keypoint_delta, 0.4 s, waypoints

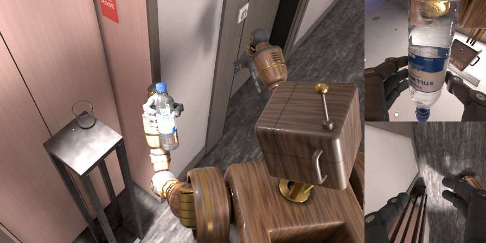R 300 1104 1109, -9 99 5, 74 10 -67, 56, tips 0 -38 145, 23 36 147, 0 36 147, -23 100 131. L -40 840 666, 17 -48 -86, 98 -4 21, 52, tips 0 37 144, 23 -33 146, 0 -33 146, -23 -33 147. Camera 2295, 1 79 61, 100 -2 0

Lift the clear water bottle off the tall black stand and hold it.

R499500499504500498497499504t500500500i500500500m500499500r500503497 L528538533573510566624498525t500480496i500512498m500512498r500510498
